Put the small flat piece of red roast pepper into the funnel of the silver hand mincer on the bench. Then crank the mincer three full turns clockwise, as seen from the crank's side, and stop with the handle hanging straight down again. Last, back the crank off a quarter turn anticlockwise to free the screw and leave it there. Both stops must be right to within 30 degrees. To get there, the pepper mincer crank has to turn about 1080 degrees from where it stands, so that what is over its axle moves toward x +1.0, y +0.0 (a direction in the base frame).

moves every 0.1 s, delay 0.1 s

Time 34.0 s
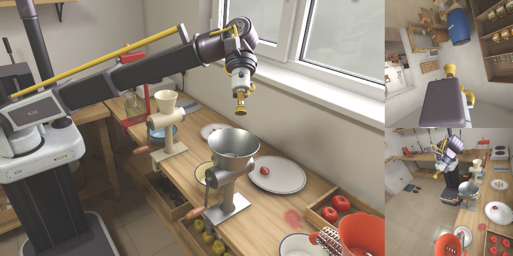C532 R527567371493562422599496488040e508547416

hold
R501501502501499499500
R504504506502498497500
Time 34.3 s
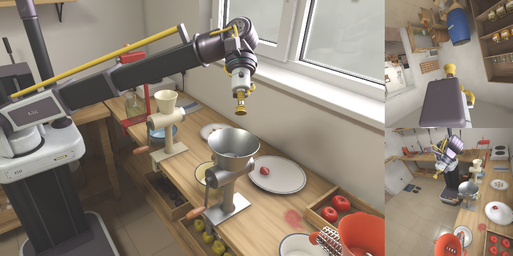C532 R527567371493562422599496488040e508547416

R508508511504495494500
R511511516506493492500
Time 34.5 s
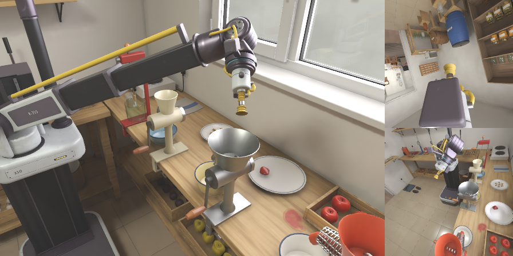C532 R528568373496564423599493490040e508547416

R514513520507491490500
R516515523508490488500
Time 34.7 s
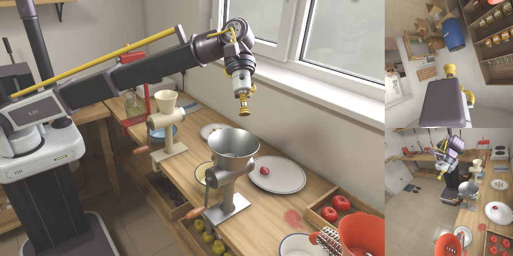C532 R530571377505567426599487495040e506548418

R517517524509490488500
R517518525509489487500
